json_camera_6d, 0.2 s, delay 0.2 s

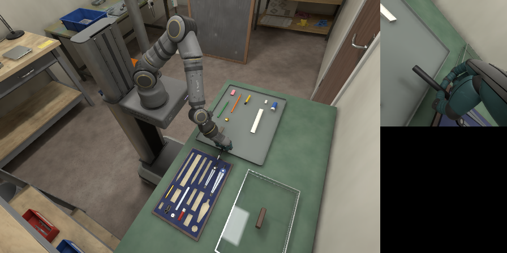R 148 100 862, 11 61 78, 85 35 -40, 1, tips 15 28 90, 16 46 92, 6 37 55. Base. Camera 799, -11 -61 -79
{"arm": {"position": [0.148, 0.100, 0.862], "rotation": [0.521, -0.706, 0.480, 0.847, 0.354, -0.397], "gripper": 0.001, "thumb": [0.015, 0.028, 0.090], "index": [0.016, 0.046, 0.092], "middle": [0.006, 0.037, 0.055]}, "base": [0.000, 0.000, 0.000]}

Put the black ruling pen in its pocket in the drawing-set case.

{"arm": {"position": [0.076, 0.173, 0.829], "rotation": [0.541, -0.697, 0.471, 0.835, 0.373, -0.405], "gripper": 0.001, "thumb": [0.015, 0.031, 0.089], "index": [0.017, 0.043, 0.090], "middle": [0.006, 0.037, 0.056]}, "base": [0.000, 0.000, 0.000]}
